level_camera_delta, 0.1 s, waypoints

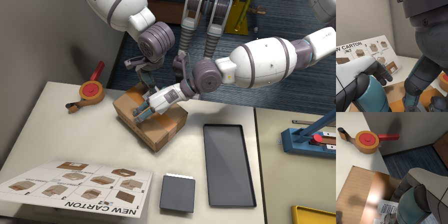R -51 626 407, 19 89 -41, -45 45 77, 11, tips 21 37 153, 23 81 154, 9 54 93. L -55 620 334, -45 88 16, 68 22 70, 97, tips 22 1 154, 29 -117 155, 6 -116 155. Base. Camera 784, 3 89 45, 100 -3 0

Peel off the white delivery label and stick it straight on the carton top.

R502500497501500500505t500500500i497509501m500500500 L498506500499498501499t497501500i500500500 B500500500
